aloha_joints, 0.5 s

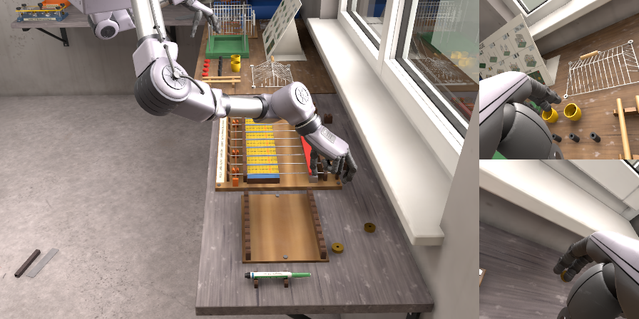R joints -26 48 99 6 -55 77, 345 -587 96, 0 -1 -100, 62 -78 1, 62, tips 15 8 124, 24 85 125, 5 86 125, -11 40 66, -27 38 59. L joints 2 27 112 23 -75 10, 487 386 190, 0 0 -100, -100 0 0, 96, tips 15 12 123, 26 -105 124, 5 -106 125, -16 -106 122, -40 -102 103. Torso joints 571. Base. Camera -327 -1295 743, 42 73 -53, 86 -51 -1
[0.026, 0.474, 1.955, 0.398, -1.302, 0.176, 1.00, 0.015, 0.012, 0.123, 0.026, -0.105, 0.124, 0.005, -0.106, 0.125, -0.016, -0.106, 0.122, -0.040, -0.102, 0.103, -0.456, 0.839, 1.726, 0.106, -0.968, 1.345, 0.65, 0.015, 0.008, 0.124, 0.024, 0.085, 0.125, 0.005, 0.086, 0.125, -0.011, 0.040, 0.066, -0.027, 0.038, 0.059, 0.571, 0.000, 0.000, 0.000]

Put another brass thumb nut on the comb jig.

[0.026, 0.473, 1.956, 0.395, -1.302, 0.175, 1.00, 0.015, 0.012, 0.123, 0.026, -0.105, 0.124, 0.005, -0.106, 0.125, -0.016, -0.106, 0.122, -0.040, -0.102, 0.103, -0.586, 1.033, 1.381, 0.528, -0.335, 0.860, 0.65, 0.015, 0.008, 0.124, 0.024, 0.086, 0.125, 0.005, 0.086, 0.125, -0.012, 0.040, 0.066, -0.027, 0.038, 0.059, 0.571, 0.000, 0.000, 0.000]
